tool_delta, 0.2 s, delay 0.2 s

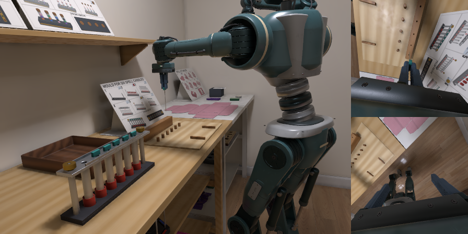R 378 -45 1399, 0 100 0, 80 0 60, 110. L -66 148 1357, 0 100 0, -92 0 39, 7. Base. Camera 377, -1 23 97, 100 5 0

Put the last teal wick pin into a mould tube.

R500500500500500500500 L601485483501500500493 B500500500
